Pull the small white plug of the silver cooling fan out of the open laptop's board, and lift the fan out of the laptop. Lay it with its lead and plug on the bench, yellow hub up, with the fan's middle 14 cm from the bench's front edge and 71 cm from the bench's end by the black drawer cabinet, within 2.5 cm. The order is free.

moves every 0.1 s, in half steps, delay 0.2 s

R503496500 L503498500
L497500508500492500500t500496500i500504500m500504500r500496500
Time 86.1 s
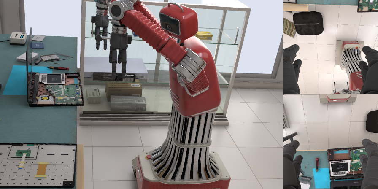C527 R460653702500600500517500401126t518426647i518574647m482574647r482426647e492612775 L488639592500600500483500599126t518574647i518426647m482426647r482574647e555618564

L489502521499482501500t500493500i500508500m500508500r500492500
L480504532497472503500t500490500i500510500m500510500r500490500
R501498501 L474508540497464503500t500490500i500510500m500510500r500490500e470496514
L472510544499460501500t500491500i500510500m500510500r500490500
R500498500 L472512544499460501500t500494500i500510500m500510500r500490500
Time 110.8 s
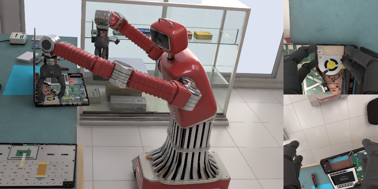C527 R462676690501600500494500400126t518426647i518574647m482573647r482426647e475642767 L416691616504599486403500475056t518536647i518464647m482464646r482536647e491655612

L506520503
L504520502
L503516500
L501512499
L500508500
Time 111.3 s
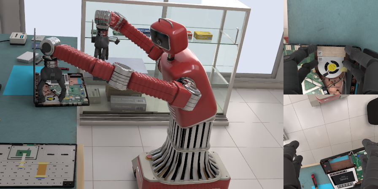C527 R462676690501600500494500400126t518426647i518574647m482573647r482426647e475642767 L416695617504599486404500473056t518536647i518464647m482464646r482536647e492656608

hold
hold
hold
Lt500496500i500504500m500503500r500497500
Lt500495500i500505500m500505500r500495500
Lt500495500i500505500
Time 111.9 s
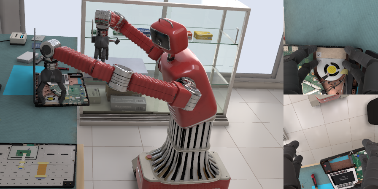C527 R462676690501600500494500400126t518426647i518574647m482573647r482426647e475642767 L416697617504599486404500473052t518534647i518465647m482465647r482534646e492657607

Lt500495500i500505500m500505500r500500501
Lt500498499i500503499r500496499
L503500500t500493498i500510498m500511498r500489498
Lt500489497i500517496m500519496r500480496
Lt500487497i500519495m500524494r500476494
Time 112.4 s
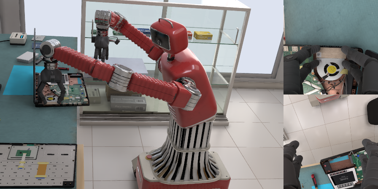C527 R462676690501600500494500400126t518426647i518574647m482573647r482426647e475642767 L416697617504599486404500473035t518526645i518475646m482466647r482534646e492657607

Lt500490497i500514495m500525493r500475493
Lt500509503i500488503m500507500r500493500
Lm500508500r500492500
Lm500509500r500490500
Lm500510499r500489499
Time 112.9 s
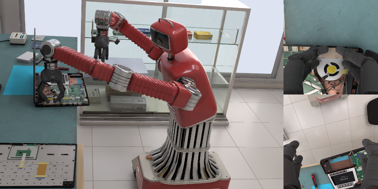C527 R462676690501600500494500400126t518426647i518574647m482573647r482426647e475642767 L416697617504599486404500473030t518524646i518479645m482467647r482534647e492657607

Lm500511499r500488499
Lm500512498r500487498
Lm500513498r500486498
L503498500m500514497r500485497
L503496500m500515497r500484497
L501494501m500516496r500483496
L501490501m500517496r500481496
L503488500m500519495r500480495
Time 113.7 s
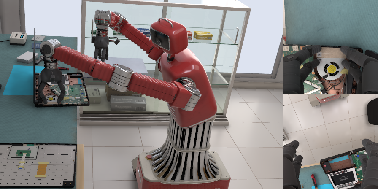C527 R462676690501600500494500400126t518426647i518574647m482573647r482426647e475642767 L416696617504599486404500473039t518528647i518473646m482467648r482533648e492657608

L503484500
L504482499m500521494r500478494
L507476502r500477494
L510472502m500523493r500476493
L513466502r500475493
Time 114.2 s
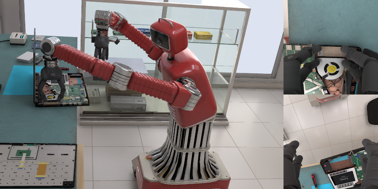C527 R462676690501600500494500400126t518426647i518574647m482573647r482426647e475642767 L417692617504599486404500473039t518528647i518473646m482467648r482533648e492655609

L516464499m500524492r500474492
L514470498m500525492r500473492
Lm500526491r500472491
L503494500m500527491
Lm500528490r500471490
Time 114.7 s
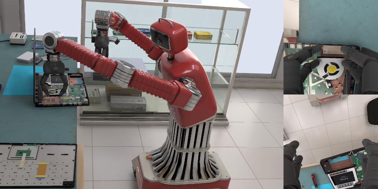C527 R462676690501600500494500400126t518426647i518574647m482573647r482426647e475642767 L419687617504599486404500473039t518528647i518473646m482467647r482533648e494652608

Lm500529490r500470490
Lm500530490r500469489
Lm500531489r500468488
L503496503m500532489r500467488
Lm500533488r500466487
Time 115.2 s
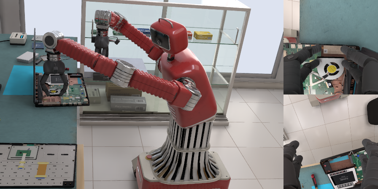C527 R462676690501600500494500400126t518426647i518574647m482573647r482426647e475642767 L419687617504599486404500473039t518528647i518473646m482467647r482533648e494652608

Lm500534488r500465487
Lm500535487r500464486
Lm500536486r500464485
L500496497m500537486r500463485
L502492482m500538485r500462485
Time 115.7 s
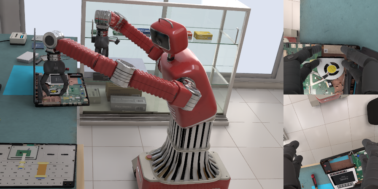C527 R462676690501600500494500400126t518426647i518574647m482573647r482426647e475642767 L419687617504599486404500473039t518528647i518473646m482467647r482533648e494652608

L502490460497500500500
L503486432m500539485r500461485
L504486412497500500500m500540484r500461484
L505490404497500500500m500541484r500460484
L505496404r500459484
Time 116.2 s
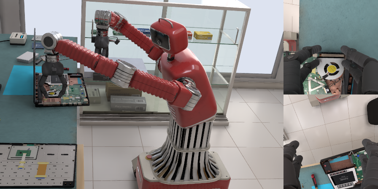C527 R462676690501600500494500400126t518426647i518574647m482573647r482426647e475642767 L420685602505599484404500473039t518528647i518473646m482467647r482533648e495652605

L503502402496500498500m500542483r500459483
L503510405r500458483
L502520419494500500500
L503526432
L502528452
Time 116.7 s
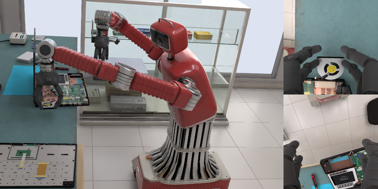C527 R462676690501600500494500400126t518426647i518574647m482573647r482426647e475642767 L420688579506598481404500473039t518528647i518473646m482467647r482533648e494654603

L501530469
L502528485
L502522493
L501514501
L501508501
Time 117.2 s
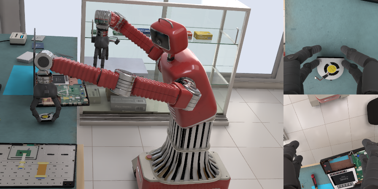C527 R462676690501600500494500400126t518426647i518574647m482573647r482426647e475642767 L420695573505598481404500473039t518528647i518473646m482467647r482533648e496658596

L503506500
L501504501
hold
hold
hold
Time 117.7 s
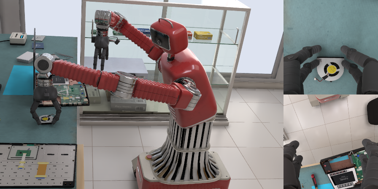C527 R462676690501600500494500400126t518426647i518574647m482573647r482426647e475642767 L420697573505598481404500473039t518528647i518473646m482467647r482533648e496659594

hold
Lt500510500i500493501m500519496r500482496
Lt500512501i500492501m500492501r500508501
Lt500512501i500492501
Lt500511500i500492501
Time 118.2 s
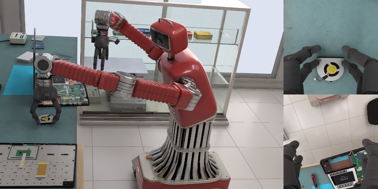C527 R462676690501600500494500400126t518426647i518574647m482573647r482426647e475642767 L420697573505598481404500473052t518535647i518468647m482467648r482533648e496659594

Lt500509499i500492500m500491500r500509500
Li500493500m500494499
Li500494500r500504499
Li500494499m500496498r500504498
Li500495499m500497499
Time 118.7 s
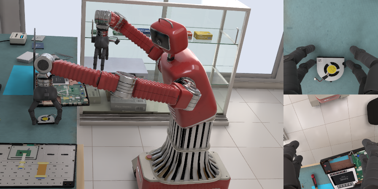C527 R462676690501600500494500400126t518426647i518574647m482573647r482426647e475642767 L420697573505598481404500473074t518548647i518457648m482455648r482544648e496659595

hold
hold
L506482500
L510464502
L522434507
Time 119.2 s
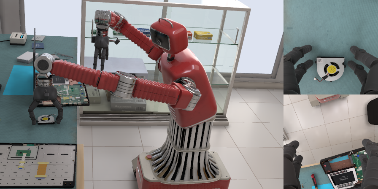C527 R462676690501600500494500400126t518426647i518574647m482573647r482426647e475642767 L420696573505598481404500473079t518548647i518453647m482453647r482547647e496658595

L535414512
L543410512
L545420513
L543436512
L538446512e529468484
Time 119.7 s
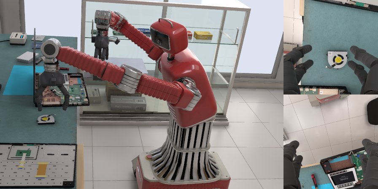C527 R462676690501600500494500400126t518426647i518574647m482573647r482426647e475642767 L428678576505598480404500473079t518548647i518453647m482453647r482547647e502649592

L525466507
hold
hold
hold
hold
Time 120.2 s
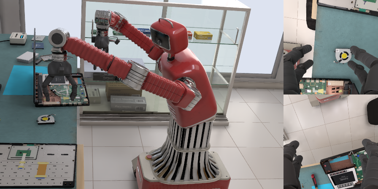C527 R462676690501600500494500400126t518426647i518574647m482573647r482426647e475642767 L433671577505598481404500473079t518548647i518453647m482453647r482547647e506645589

hold
hold
hold
hold
hold
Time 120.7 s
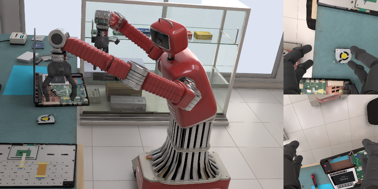C527 R462676690501600500494500400126t518426647i518574647m482573647r482426647e475642767 L433671577505598481404500473079t518548647i518453647m482453647r482547647e506645589

hold
hold
hold
hold
hold
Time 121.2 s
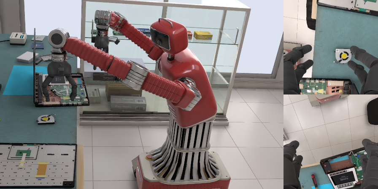C527 R462676690501600500494500400126t518426647i518574647m482573647r482426647e475642767 L433671577505598481404500473079t518548647i518453647m482453647r482547647e506645589

done
